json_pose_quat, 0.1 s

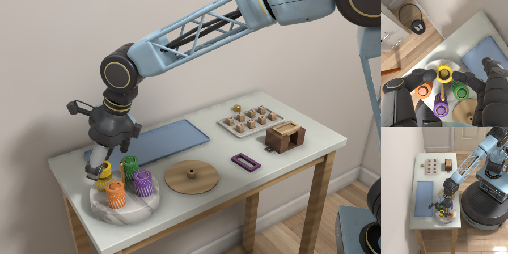R 753 1 106, 34 -2 -94, 5 -100 4, 32, tips 0 -29 158, 30 95 176, 0 26 160, -30 95 177. Camera 368 702 676, 19 -83 -52, -98 -22 -1
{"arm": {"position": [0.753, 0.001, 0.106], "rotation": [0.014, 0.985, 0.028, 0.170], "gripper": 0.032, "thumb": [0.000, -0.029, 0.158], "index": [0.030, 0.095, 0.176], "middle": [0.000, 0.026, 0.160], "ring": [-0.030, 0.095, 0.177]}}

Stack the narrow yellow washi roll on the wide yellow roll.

{"arm": {"position": [0.753, 0.001, 0.094], "gripper": 0.018, "thumb": [0.000, -0.024, 0.156], "index": [0.030, 0.095, 0.177], "middle": [0.000, 0.019, 0.157]}}
